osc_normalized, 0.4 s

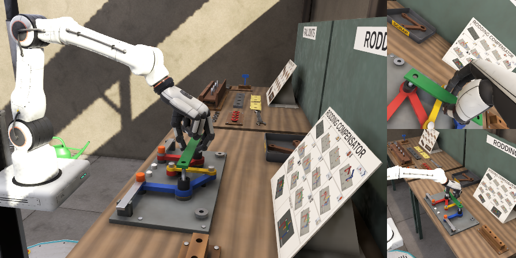R 659 -75 983, 0 -1 -100, 100 -5 0, 27, tips 21 42 176, 33 89 177, 9 90 178, -14 61 80, -31 59 72. Base. Camera 794 -997 1341, -13 94 -31, 99 14 2

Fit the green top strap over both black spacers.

[-0.002, 0.007, -0.022, -0.001, 0.003, 0.008, 0.83, 0.000, 0.000, 0.000, 0.000, 0.000, 0.000, 0.000, 0.000, 0.000, 0.000, 0.000, 0.000, 0.000, 0.000, 0.000, 0.000, 0.000, 0.000]
